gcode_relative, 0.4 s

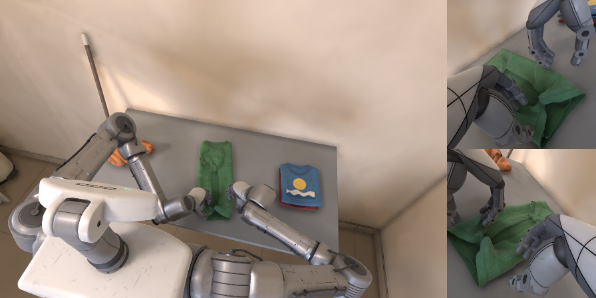R 474 -189 59, -5 10 -99, 75 66 3, 35, tips 14 25 134, 25 77 135, 7 77 135, -11 77 132. L 427 -73 48, 2 -12 -99, -99 9 -4, 36, tips 14 -25 134, 25 -77 135, 7 -77 135, -11 -77 131. Base. Camera -61 -253 1104, 60 13 -79, 22 -97 1

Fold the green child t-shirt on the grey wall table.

T1 G91 G1 X-21.5 Y26.6 Z-15.3 A1.4 B0.2 C-8.8 S35.6
T2 G91 G1 X0.1 Y-3.4 Z-7.1 A-1.0 B-0.1 C0.0 S35.9
